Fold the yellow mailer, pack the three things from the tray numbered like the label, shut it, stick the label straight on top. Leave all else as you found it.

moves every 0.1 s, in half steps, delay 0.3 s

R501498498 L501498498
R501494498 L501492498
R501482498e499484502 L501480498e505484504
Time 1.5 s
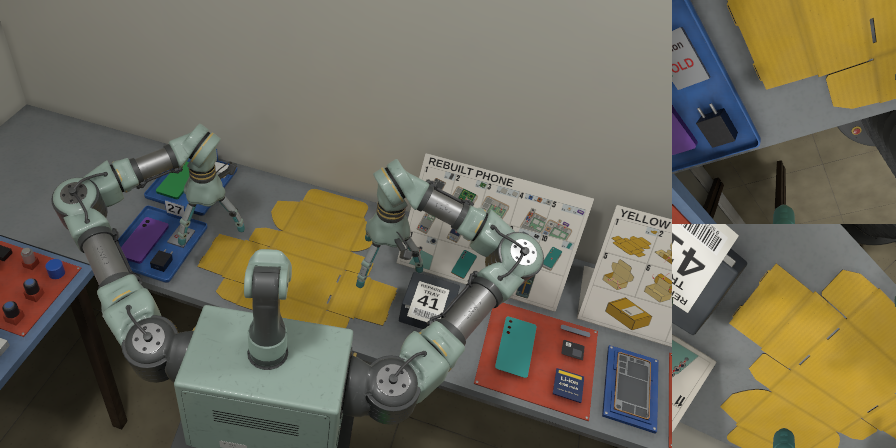C544 R544784510500600500401500517142t500418647i571541647m429541647e603745478 L441797549500600500599500483142t500582647i571459647m429459647e384747508

R499464497e499468502 L501462498e504466502
R500444496e497450501 L502444496e504450502
R500438496e497446501 L500438496e505446502
R500438496e497444501 L500440496e505446502
R501444498e499448502 L499444497e505450504
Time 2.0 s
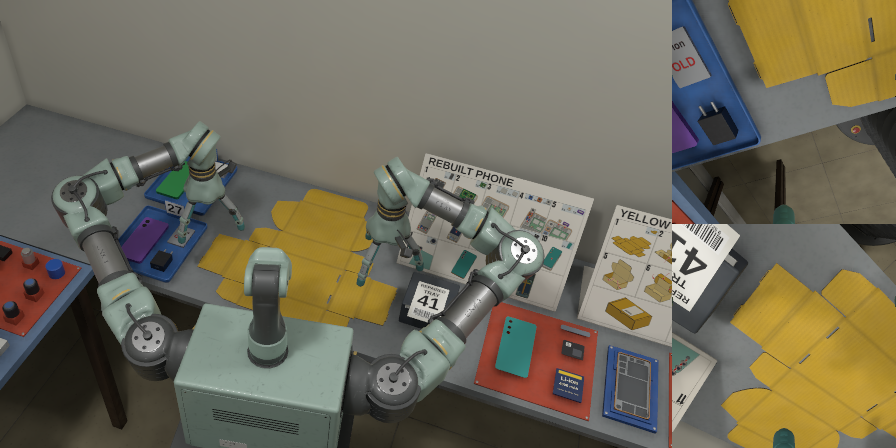C544 R544782510500600500401500517142t500418647i571541647m429541647e603743478 L441794549500600500599500483142t500582647i571459647m429459647e384745508

R501444498e499446502 L501444498e505448504
R501442498e499446502 L501442498e505446504
R501442498e499444502 L501442498e505444502
R499448497e499450502 L501448498e503450503
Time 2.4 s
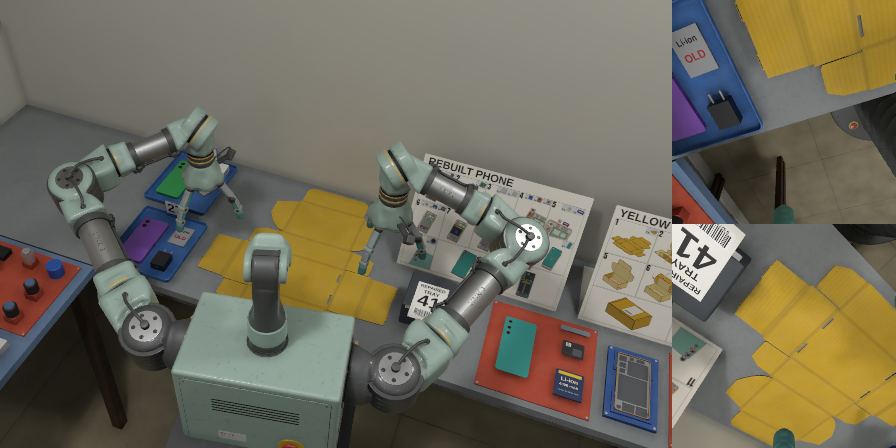C544 R544772510500600500401500517142t500418647i571541647m429541647e603733478 L441784549500600500599500483142t500582647i571459647m429459647e384736508

R499462497e501462503 L499462497e503460503
hold
hold
hold
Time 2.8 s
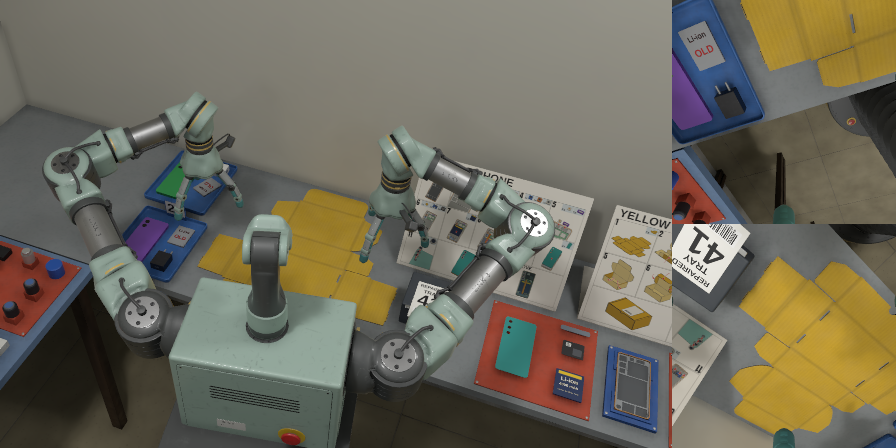C544 R544762510500600500401500517142t500418647i571541647m429541647e603724478 L441775549500600500599500483142t500582647i571459647m429459647e384726508

hold
L502494496
hold
B499502499
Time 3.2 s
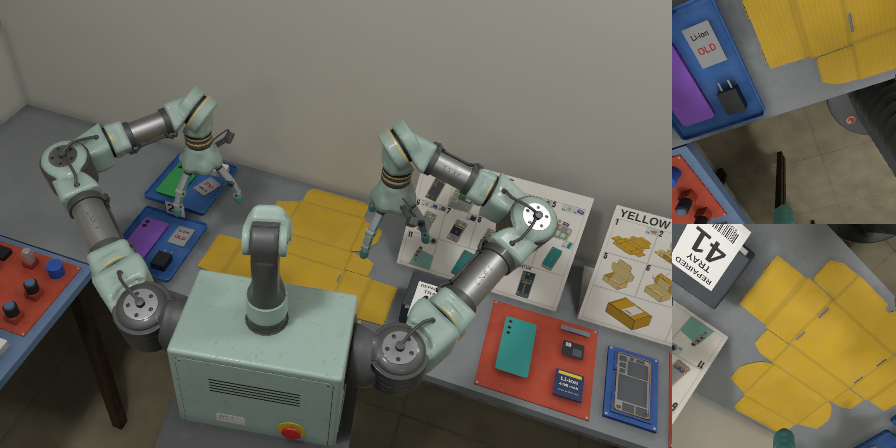C544 R544760510500600500401500517142t500418647i571541647m429541647e603721478 L441773549500600500599500483142t500582647i571459647m429459647e384724508

B496510492
B491524481
B486540469
B482551461
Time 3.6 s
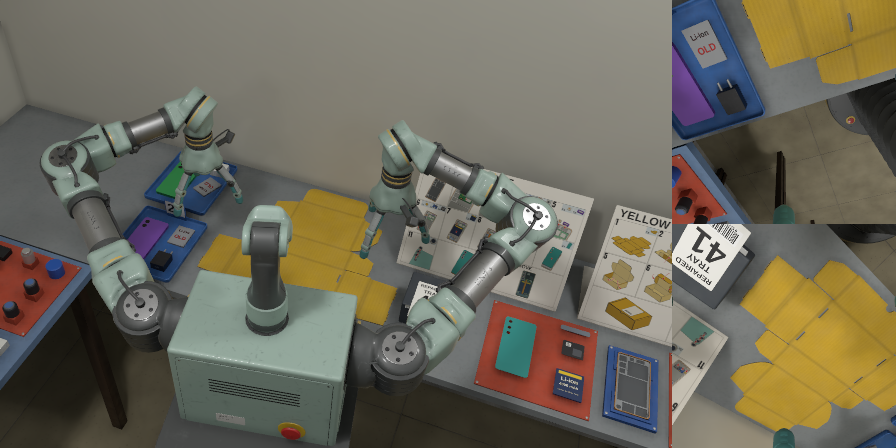C544 R544760510500600500402500517142t500418647i571541647m429541647e603721478 L441773549500600500599500483142t500582647i571459647m429459647e384724508

B480557457
B480556457
B483551461
B487539469
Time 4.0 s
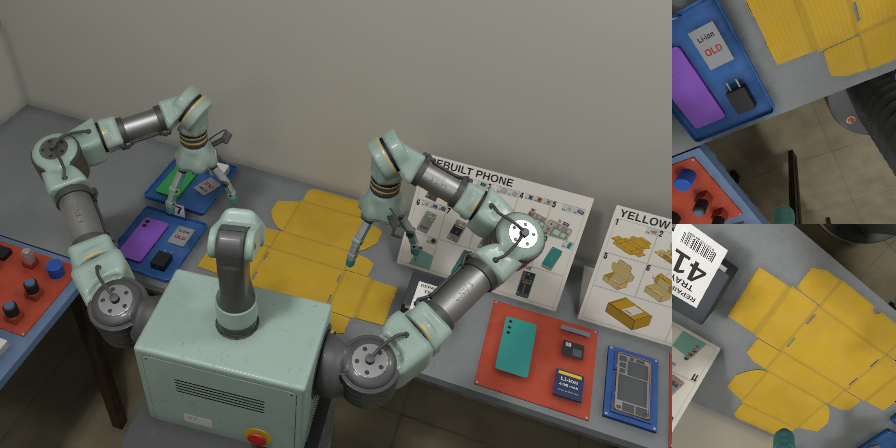C544 R536760501500600500403500526142t500418647i571541647m429541647e593721467 L436772550500600500597500474142t500582647i571459647m429459647e376724513

B492524480
hold
hold
hold
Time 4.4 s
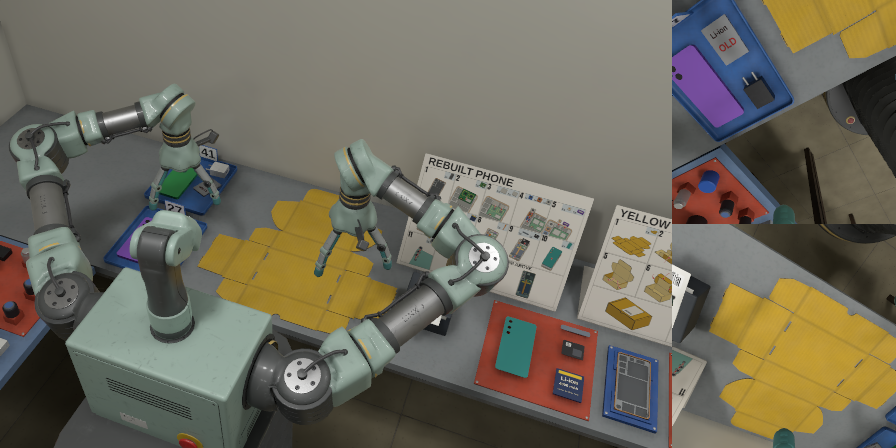C544 R523760494501600500406501535142t500418647i571541647m429541647e577721451 L429773551501600500594499465142t500582647i571459647m429459647e368724521

hold
hold
hold
hold
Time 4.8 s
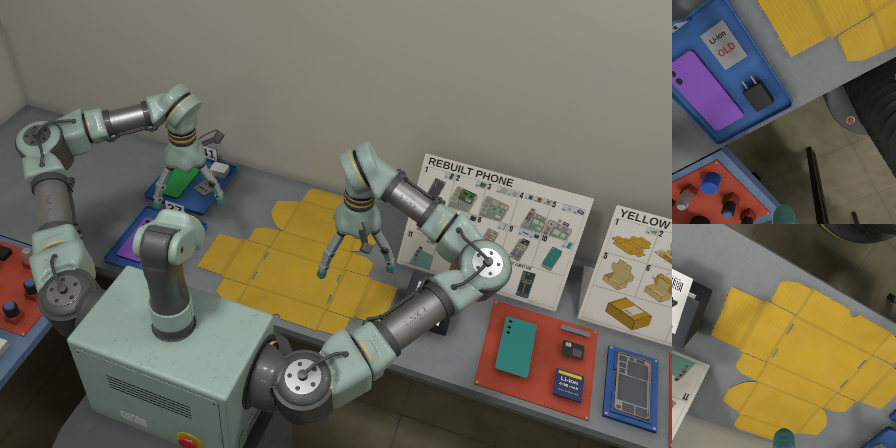C544 R525760493499600500407500536142t500418647i571541647m429541647e576721449 L432773551499600500593500464142t500582647i571459647m429459647e367723523

hold
hold
hold
hold
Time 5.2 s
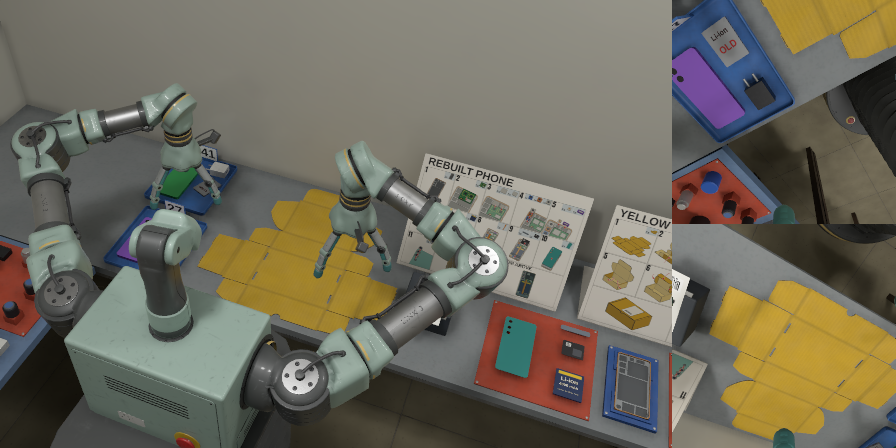C544 R523760493500600500407500536142t500418647i571541647m429541647e575721450 L429773551500600500593500464142t500582647i571459647m429459647e366724522

hold
R509524515499480502500t500502500i498499500m502499500 L509518504499480502500t500497500i498501500m502501500
R520550533499462502500t500504501i495497502m505497502 L520538513499462502500t500496501i494503502m506503502
R531574549498446504500t500512504i484491505m516491505 L531558518498446504500t500497500i497502500m503502500
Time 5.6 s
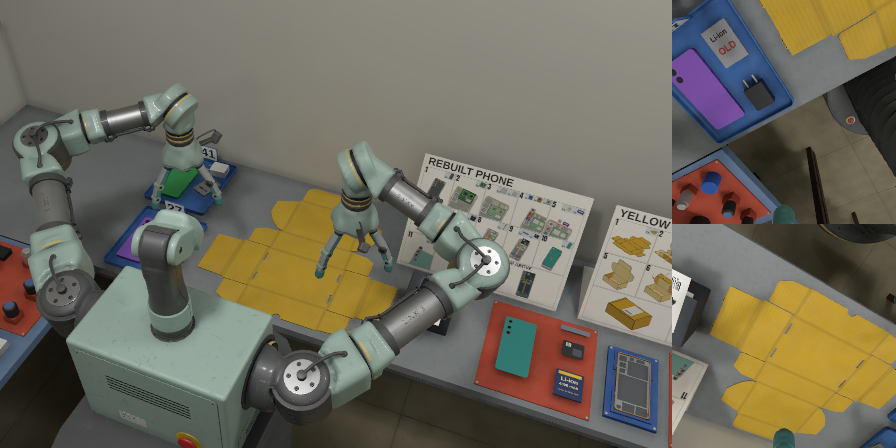C544 R524760493500600500407500536142t500418647i571541647m429541647e575721450 L430773551500600500593500464142t500582647i571459647m429459647e366724522

R534578552498442504500t500504499i497498499m503498499 L534560522498442504500t500496501i494503502m506503502
R532576551498442504500 L533560519498442504500t500487503i484509504m516509504
R529574548500442504500t500498498i503502497m496502497 L531558518500442504500t500497499i498501499m502501499
R527574547500442504500t500502500i499500499m501500499 L530558516500442504500t500500498
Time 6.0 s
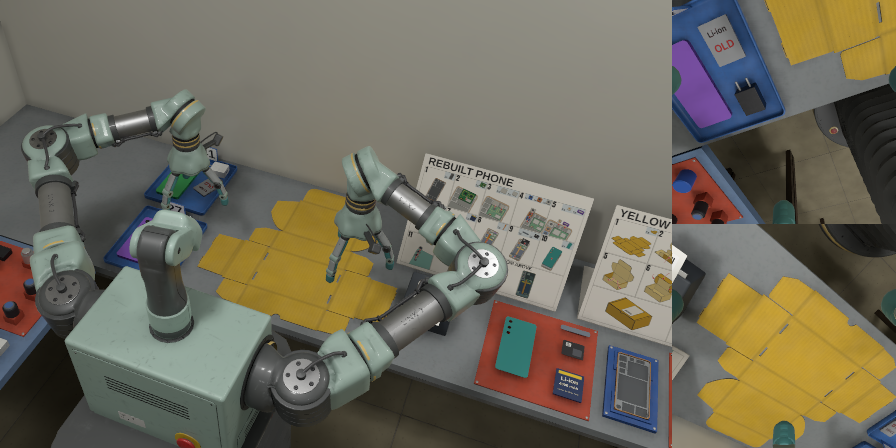C544 R527768498499600499401499516128t500426649i561535650m439535650e576724450 L433779554499600499599501484139t500578647i567461647m433461647e370727524

R529574548500440504500t500504501i495497501m505497501 L530558516500440504500t500502498i504498497m496498497
R531576549499440502500t500514502i484490503m517490503 L529558518498440504500t500498499i500501498m500500498
R530576551501440503500t500504499i497498499m503498499 L531560518498440504500t500495500i497502499m503502499
R530576551500440504500i500500499m500500499 L531560518498440504500t500494500i496502500m503502500
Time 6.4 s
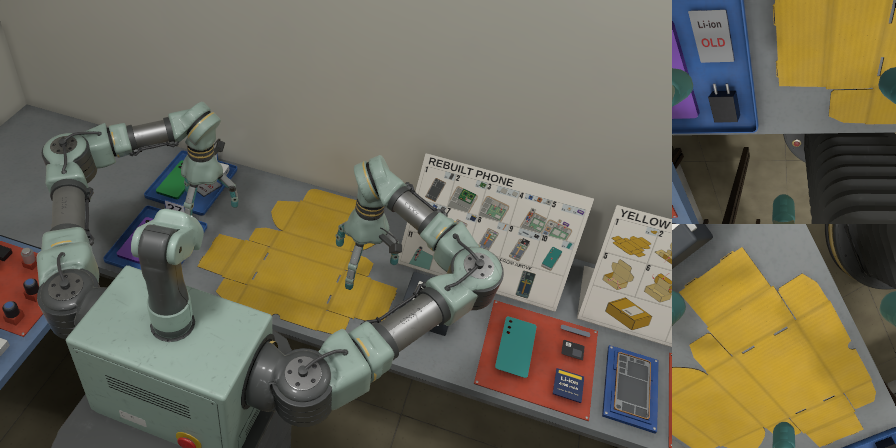C544 R532781507496600497402496482130t500426647i562536647m437536647e576730452 L439790557497600497598504518128t500573647i562464648m438464648e377734527

R530576551500440504500t500498499i501501498m498501498 L531560518498440504500t500496501i496502501m504502501
R530576551498438504500t500502500 L531560518500440504500t500489501i485508502m515509502
R530576551499438502500t500506500i497499499m503499499 L531560518500440504500t500498500i496502500m504502500
R530578551499438502500t500504500i498499500m502499500 L531562518500440504500t500500499i498501499m502501499
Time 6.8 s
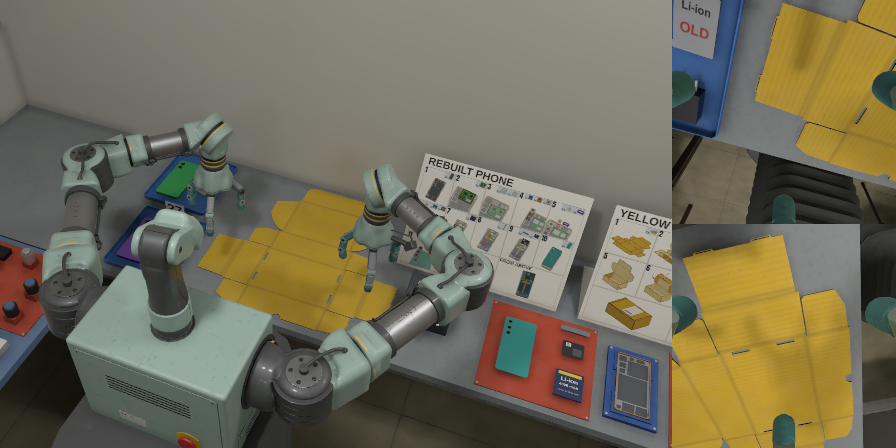C544 R537795516495600495414493449116t500432647i556532647m444533647e573735456 L444800561496600494586507551120t500567647i559466647m441466647e384741529

R530578551500440504500t500509501i491494501m510495501 L531560518499440502500t500501499i500500499m500500499
R530578551500440504500t500502500i497498500m503498500 L531560518498438504500t500498499e560556494
R529572548500442504500t500502500m502499500 L529556518498442504500t500495500e559552491
R518550532501458503500t500501499 L522540510499458502500t500494500i493504500m507504500e548536495
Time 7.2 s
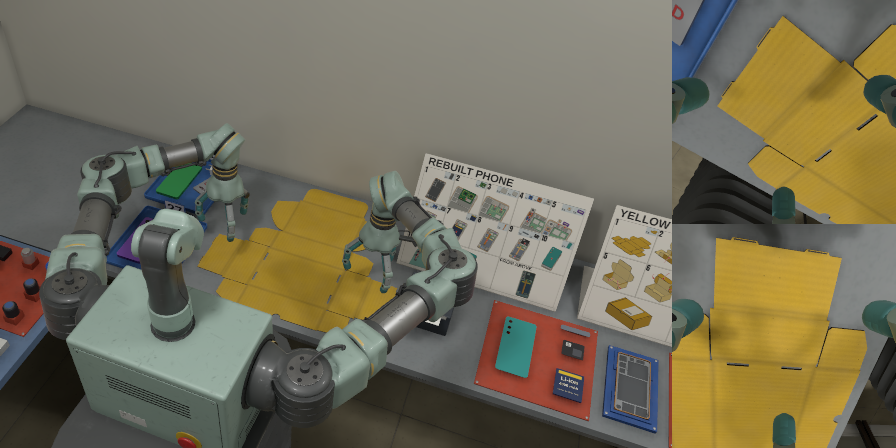C544 R543808525496600492438491422108t500437647i553531647m446531647e568740462 L450811564495600492562509578107t500563647i552470647m448470647e392749530

R511524516t500505500i491495500m509495500 Lt500490501i487508500m513507500e526518496
R501504503t500513500i481489499m518489499 L501502498502494501500t500499500i499501500m501501500
R499496497501498498500t500499500i502501500m498501500 Li505497500m495497500
Rt500496500
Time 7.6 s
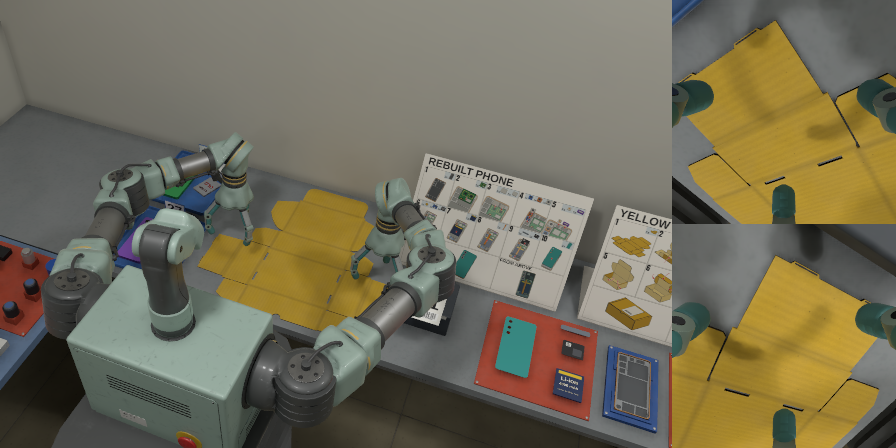C544 R547819532496599490462489408100t500441647i550529647m450529647e561747469 L454819567496599490537511592099t500559646i549471647m450471647e400757529

hold
R499498497 L501498498
hold
hold
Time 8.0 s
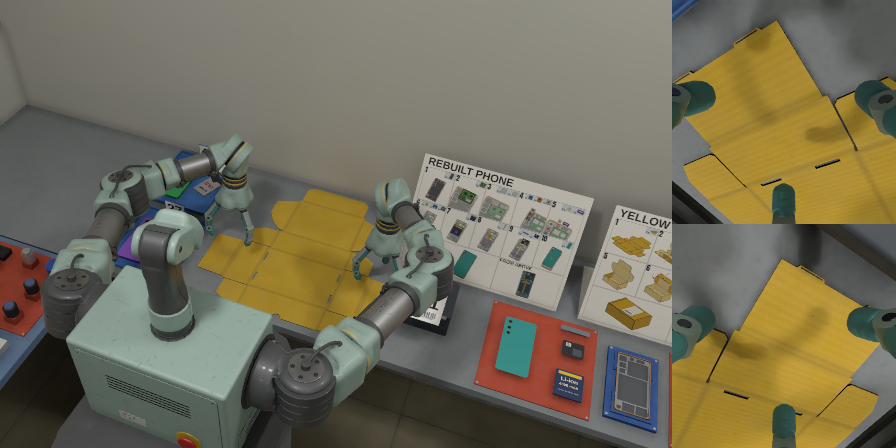C544 R547820533497599490466490407095t500443647i548527647m453527647e560747470 L454820567496599490535511593098t500557647i549472647m451471647e401757529

L500494496
hold
hold
hold
hold
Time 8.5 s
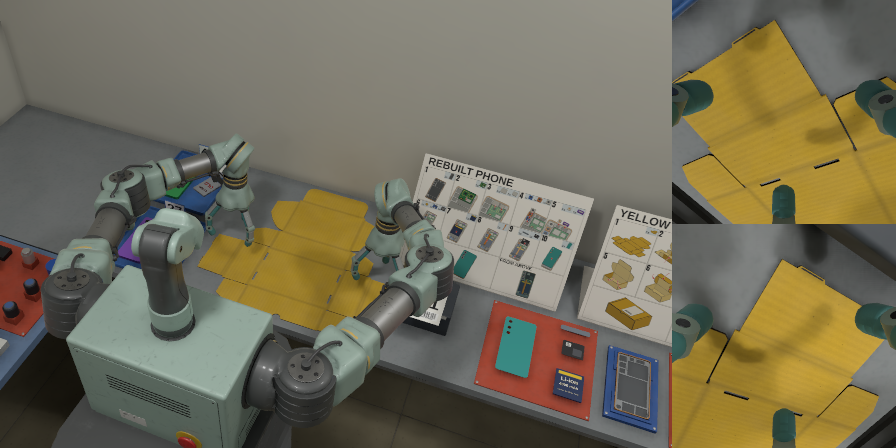C544 R547820533497599490466490407099t500442647i550529647m450529647e560747470 L455820567496599490535511593099t500558646i550471647m450471647e401757529

R491532491 L491532491
R482562486 L483562484
R481574483 L482574481
R487554485 L488556484
R491528481 L490528478
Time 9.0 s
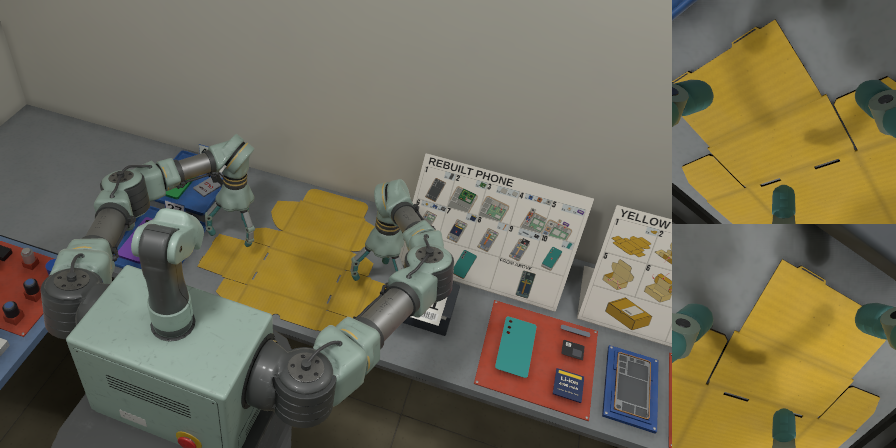C544 R547822532497599490465490407099t500442647i550529647m450529647e560747470 L454822567496599490535510593099t500558646i550471647m450471647e401758529

R488510468 L486510467
R479502445 L478500446
R468502424 L468500429
R462502413t500503500 L463500416
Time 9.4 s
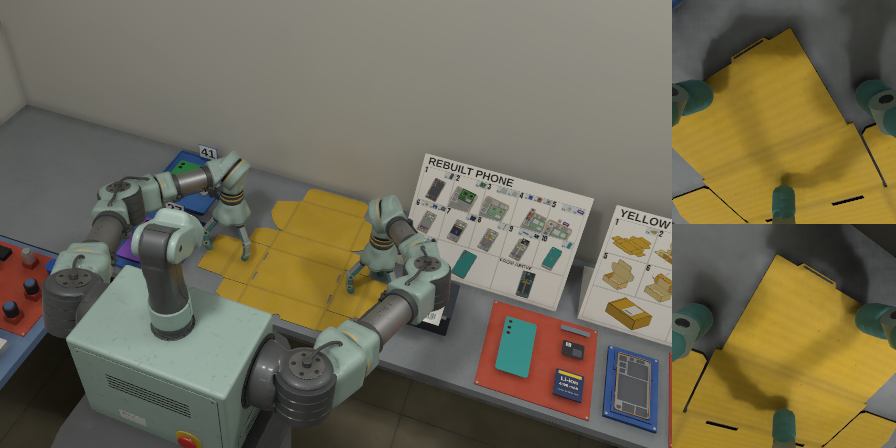C544 R545831531497599490466490407099t500442647i550529647m450529647e560754469 L452831564496599490535511593099t500558646i550471647m450471647e398764527

R459502410 L459500411
R460502408t500504500 L459498410
R459500410t500504500 L459498411t500498501
R463500416t500505500 L464498418
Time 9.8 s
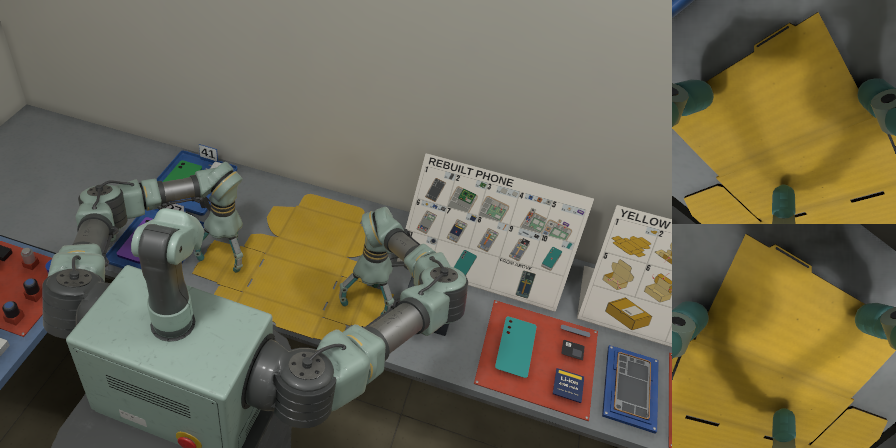C544 R541832521497600491466491407101t500439647i550529647m450529647e567754462 L448831555496600491535510593100t500559646i550471647m450471647e388766526

R468500424 L468500429t500497501
R475500438 L475500443t500497500
R479498453i499500500 L479496458498498499500t500496500
R481480478498500504500t500505501i494497500m505497500 L490480487496496498500e491504496
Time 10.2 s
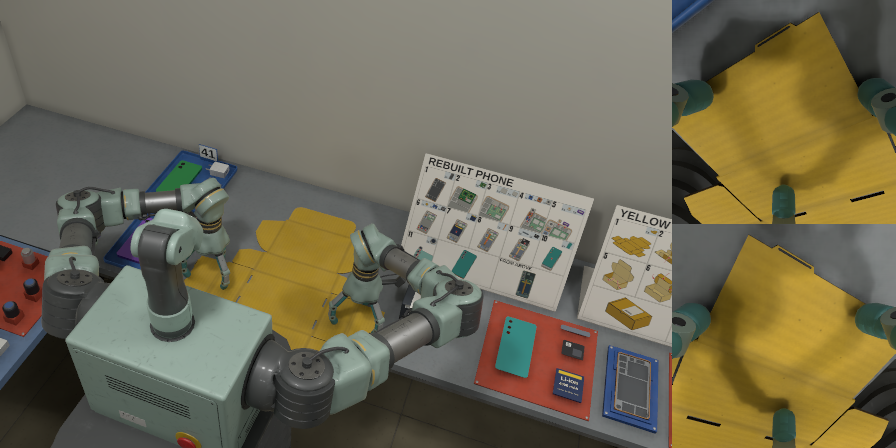C544 R534832505497600492466491407100t500442646i550529647m450529647e573754455 L441831539496600491535509593100t500560647i550471647m450471647e377768523

R479462502499502508500t500506501i492495500m507496500 L503462519494490493500t500498500i502499500m499499500e501494503
R468454518500506515500t500506500i493496500m507496500 L514458552491478485500t500501500
R454462525499508522500t500506499i493496499m508496499 L519464574487464475500t500504500i502499500m498499500
R441472524502510525500t500498500i501501500m499500500 L522476584486456467500
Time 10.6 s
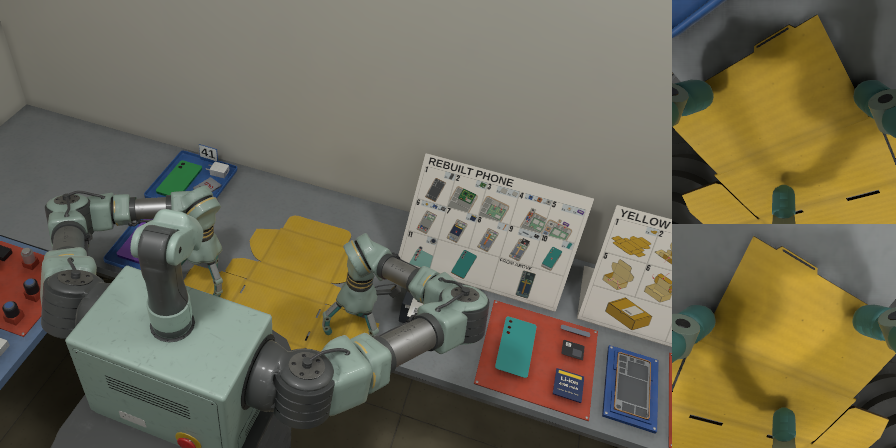C544 R530831499497600491466490407096t500444646i549528647m451528647e575755451 L438831532497600491534510594099t500557647i550471647m450471647e371769521

R434478521501510527500t500501500i497498500m503498500 L522480589485452465500t500503500i502499500m498499500
R431482517503510528500t500501500i501501500m499500500 L522482589485452465500
R430486515503510528500t500504500i498499500m502499500 L523482587484452467500t500502500i502499500m498499500
R433492512503510528500t500502500i497498500m503498500 L524482588485452465500
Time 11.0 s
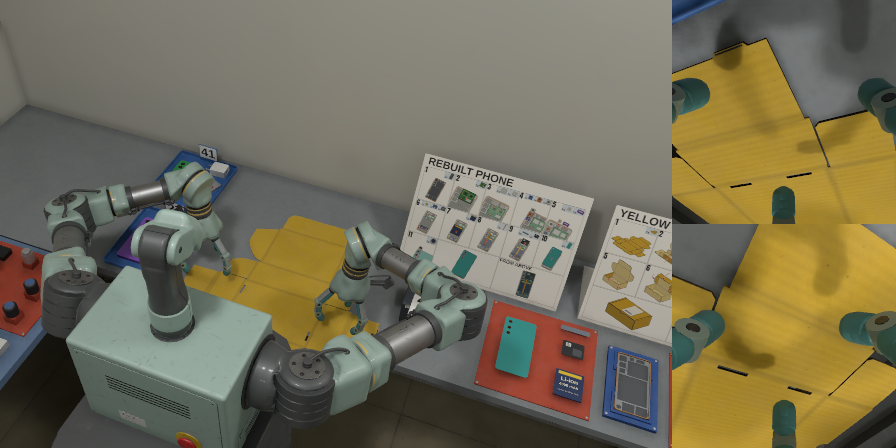C544 R523825503486599491463487408080t500450646i541524646m459524647e574754453 L441825543511598485519513597103t500560647i551470647m449470647e371769521

R436496506503512528500t500507500i490494499m510494499 L525482586485452465500t500502500i502499500m498499500
R437500503501512527500t500502500i499499500m501500500 L523482587485450465500
R436502500503510528500t500509499i491495498m509495498 L523482585485450465500t500502500i502499500m498499500
R435504499503510528500t500503500i500500501m501500500 L523484585484450467500
